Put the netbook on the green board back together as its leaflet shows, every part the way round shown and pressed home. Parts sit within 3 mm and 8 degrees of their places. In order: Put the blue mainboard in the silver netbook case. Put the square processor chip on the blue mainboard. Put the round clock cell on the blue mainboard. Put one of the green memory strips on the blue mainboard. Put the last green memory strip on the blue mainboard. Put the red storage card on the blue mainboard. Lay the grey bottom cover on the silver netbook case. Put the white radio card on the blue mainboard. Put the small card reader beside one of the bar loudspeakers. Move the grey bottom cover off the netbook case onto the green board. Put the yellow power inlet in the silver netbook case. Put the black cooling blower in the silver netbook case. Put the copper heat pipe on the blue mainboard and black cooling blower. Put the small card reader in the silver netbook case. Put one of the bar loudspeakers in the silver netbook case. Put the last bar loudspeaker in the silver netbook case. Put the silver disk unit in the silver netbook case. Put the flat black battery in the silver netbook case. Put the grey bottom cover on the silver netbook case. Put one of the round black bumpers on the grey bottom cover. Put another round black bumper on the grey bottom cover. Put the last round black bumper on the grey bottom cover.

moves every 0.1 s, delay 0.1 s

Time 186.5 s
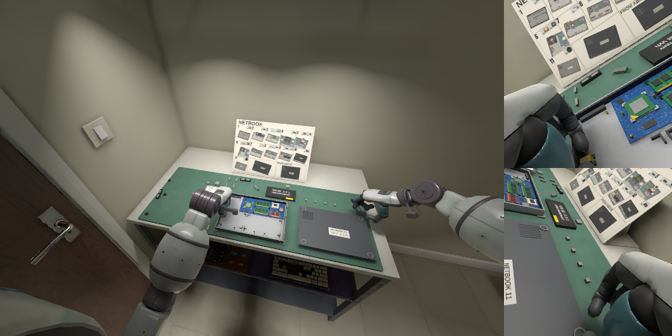C541 R622667367493600497442499582010t524537633i526580635m509554593e660581243 L472675381500599511486511402006t524461634i526424636m509446593e424661251 E513541

L500486500
L500485500
L500489501
L500497500
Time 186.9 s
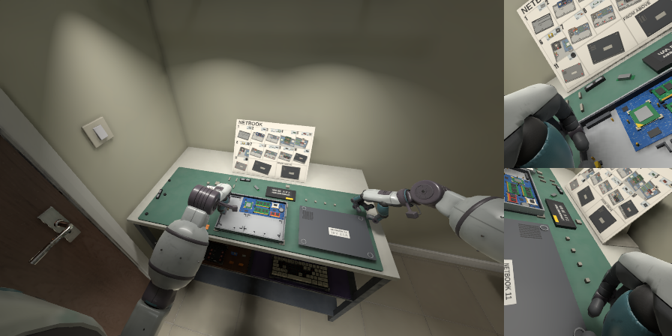C541 R622667367493600497442499582010t524537633i526580635m509554593e660581243 L472670381500599511486511402005t524460633i526424636m509446593e424660253 E513541

hold
hold
L498500500500504500500t500501500i500499500
L495499500500509500500t500504500i500496500
L490498500499516499500t500508501i499493500
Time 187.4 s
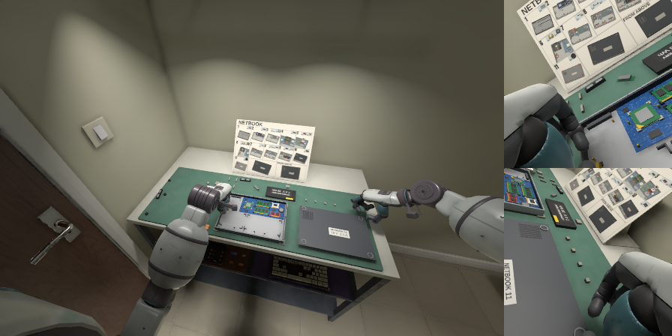C541 R622668367493600497442499582010t524537633i526580635m509554593e660581243 L472670381500599511483511402005t524460633i526423636m509446593e420659254 E513541

L487498500498521499500t500510500i499490499
L483497501498527499500t500510500i498489500
L481498501497532499500t499510502i498489502
L479498501497536499500t500507503i499493503
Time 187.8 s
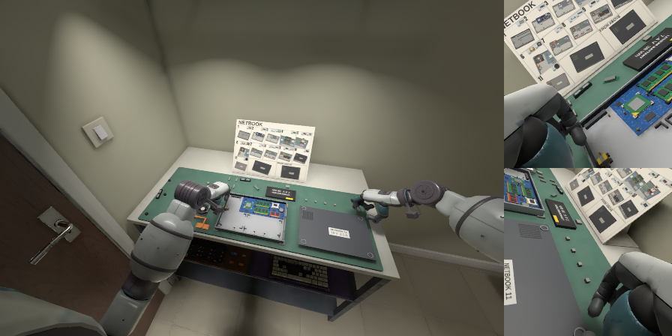C541 R622667367493600497442499582010t524537633i526580635m509554593e660581243 L467669381503600508453509412023t524472634i525411635m509446593e400652260 E513541

L478498501497537498500e453468528
L478498501496537498500t500502501e464470529
L480500501496536499500e474472532
L480500502497536500500e481473535
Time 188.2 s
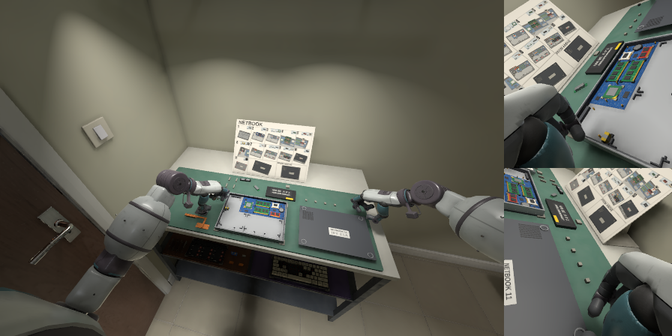C541 R622667367493600497442499582010t524537633i526580635m509554593e660581243 L459668381506600502416506446031t524478636i524406638m509446593e385639272 E513541

L480501501496537501500e489476537
L480501501496537501500e496478538
L481502501497535501500
L484502501497531501500
